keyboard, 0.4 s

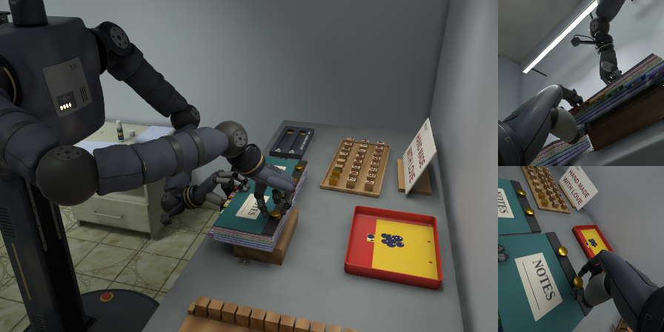R 50 542 849, -1 100 -1, 96 1 27, 15, tips 15 26 124, 15 67 125, 7 45 64, -10 42 57, -22 41 52. L -25 585 988, 93 19 -30, -18 98 6, 34, tips 14 -23 124, 23 -72 125, 5 -72 124, -11 -43 56, -22 -42 51. Base. Camera 1433, -1 45 89, 100 2 0

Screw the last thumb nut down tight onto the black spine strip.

R> s1 q33 x1 middle -1 -1 3 ring 0 0 2 little 1 -2 2 L> x15
